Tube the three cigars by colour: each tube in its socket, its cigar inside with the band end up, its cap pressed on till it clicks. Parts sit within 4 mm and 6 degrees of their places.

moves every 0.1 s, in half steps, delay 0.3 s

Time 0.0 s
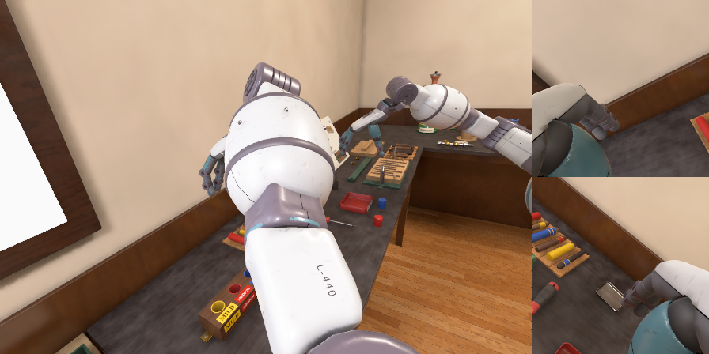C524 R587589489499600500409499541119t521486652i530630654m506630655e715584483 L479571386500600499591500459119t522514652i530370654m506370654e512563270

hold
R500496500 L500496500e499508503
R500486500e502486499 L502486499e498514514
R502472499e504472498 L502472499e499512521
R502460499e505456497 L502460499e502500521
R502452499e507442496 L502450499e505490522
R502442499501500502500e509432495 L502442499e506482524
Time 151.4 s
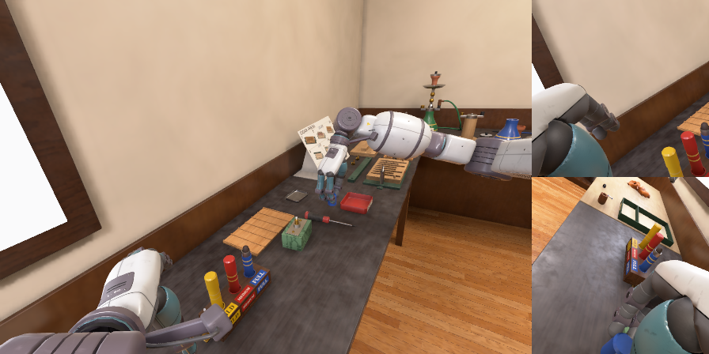C524 R547608440501600500427501432019t521539653i534578654m508579654e666584431 L457587321501589546548540422119t522514652i530370654m506370654e485577165

R404484433501516502500
R401486432501516502500
R401488432501518502500
R403488431501518502500
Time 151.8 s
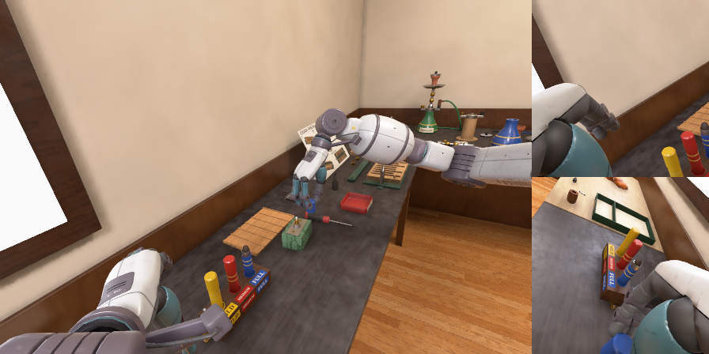C524 R524603424501600500418501443019t521539653i534578654m508579654e649589432 L457587321501589546548540422119t522514652i530370654m506370654e485577165

R403488431501518502500
R403490431501518502500
R407494434501518502500
R419500443502514504500e411538459
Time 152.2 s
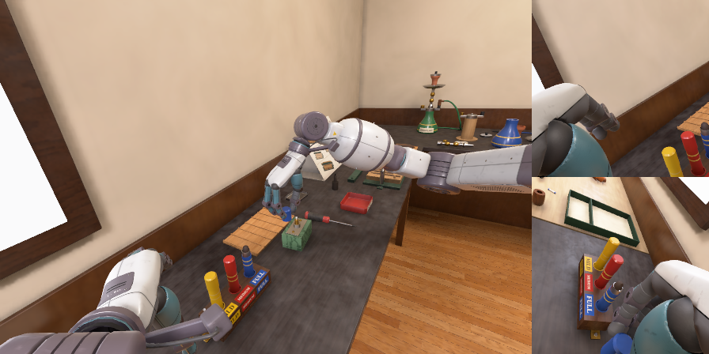C524 R504600409501600500411501454019t521539653i534578654m508579654e629592431 L457587321501589546548540422119t522514652i530370654m506370654e485577165

R433504454502512504500e404578428
R442510458501510502500e405594409
R450518465500508500500e423574418
R460524471502508499500e447550437
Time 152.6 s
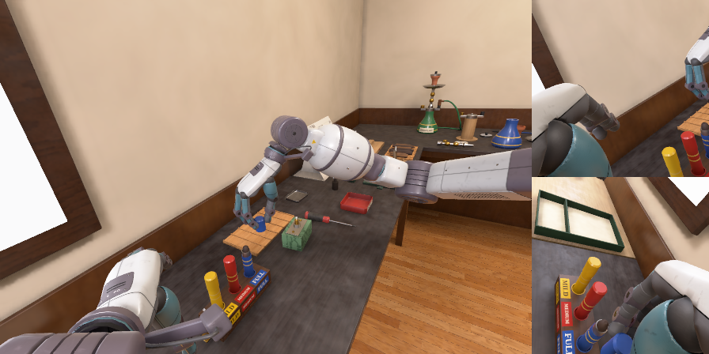C524 R485599396500600501407501464019t521539653i534578654m508579654e609596426 L457587321501589546548540422119t522514652i530370654m506370654e485577165

R478524484e476532463
R493518495
R499508503501500502500
hold
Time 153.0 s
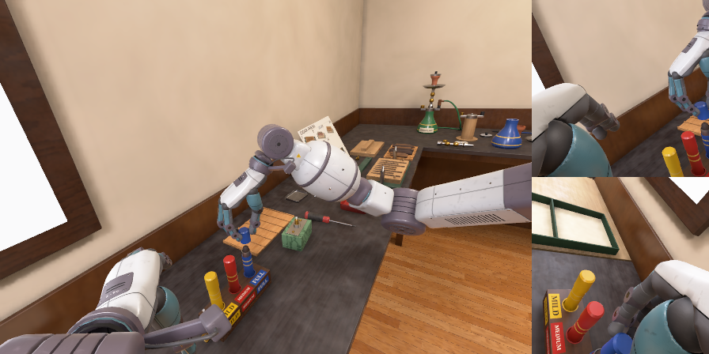C524 R476603389501600500404501470019t521539653i534578654m508579654e593611410 L457587321501589546548540422119t522514652i530370654m506370654e485577165

hold
hold
R501504497499500503500
R503510496497500504500
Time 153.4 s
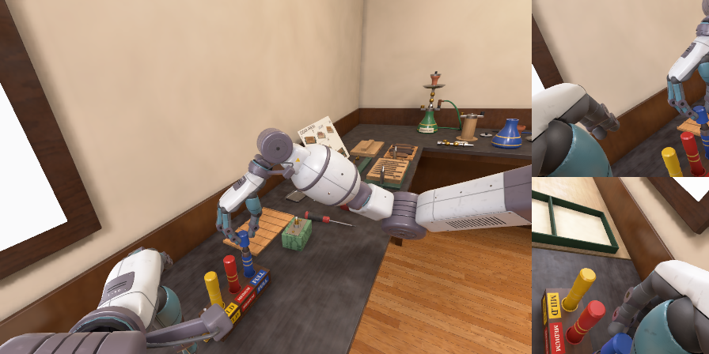C524 R475604389500600501404500471019t521539653i534578654m508579654e592613408 L457587321501589546548540422119t522514652i530370654m506370654e485577165

R504518498496500502500
R503524501
R500528500
R500528500
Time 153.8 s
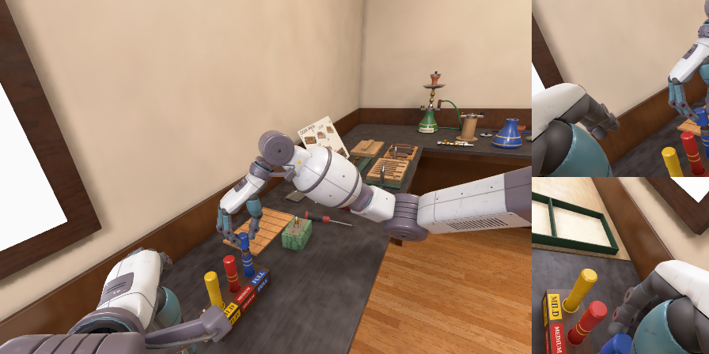C524 R475605389498600499404498471019t521539653i534578654m508579654e593614407 L457587321501589546548540422119t522514652i530370654m506370654e485577165

R500524500
R500518500
hold
hold
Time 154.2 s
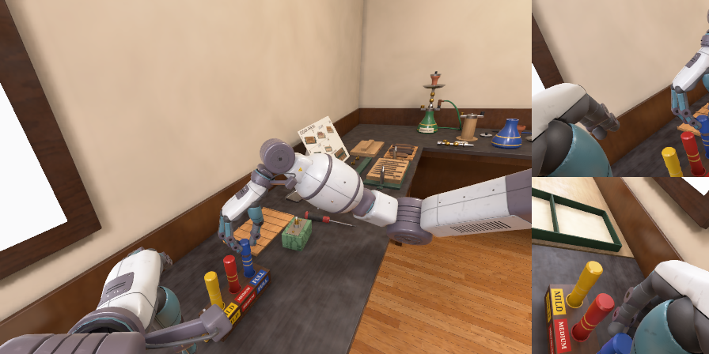C524 R476611389499600499404498471019t521539653i534578654m508579654e596617406 L457587321501589546548540422119t522514652i530370654m506370654e485577165

R500502500
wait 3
Rt501510497i499494498m500495498
Rt500499500i500499500m500499500
Ri500501500m500501500
hold
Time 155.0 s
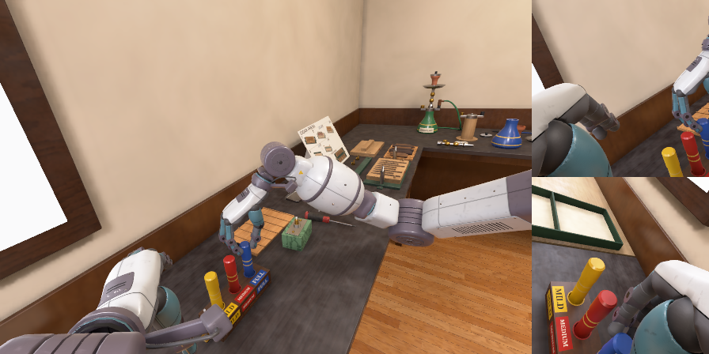C524 R476613389498600499404498471019t521539653i534578654m508579654e597618405 L457587321501589546548540422119t522514652i530370654m506370654e485577165

Rt500501500i500502500m500502500
Rt500499500
Rt500495500i500506500m500505500
Rt500494500i500506500m500506500
Ri500504500m501504500
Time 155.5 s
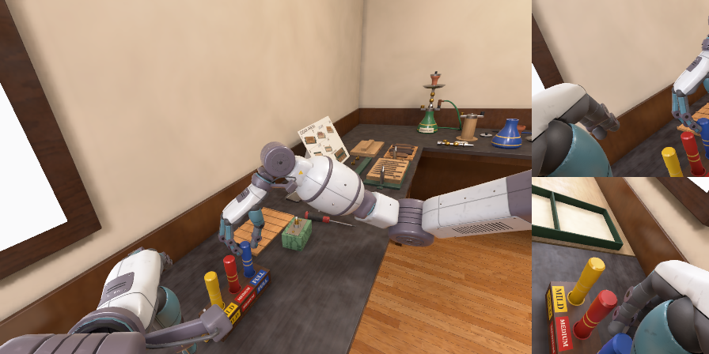C524 R476613389498600499404498471024t521536653i534579655m508581654e597618405 L457587321501589546548540422119t522514652i530370654m506370654e485577165

Rm501501500
R500492500t501500500
R500478500m500499500
R498468501500494500500
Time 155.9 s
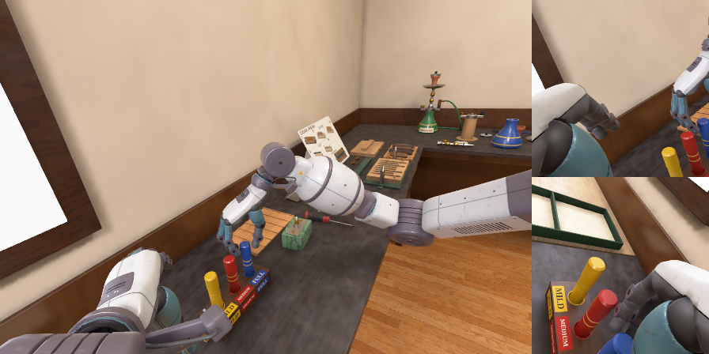C524 R476613389499600499404498471034t521531653i534585655m508586654e597618405 L457587321501589546548540422119t522514652i530370654m506370654e485577165

R498470501502486499500
R500478500502480499500
R500486500503480496500
R498490501501484497500
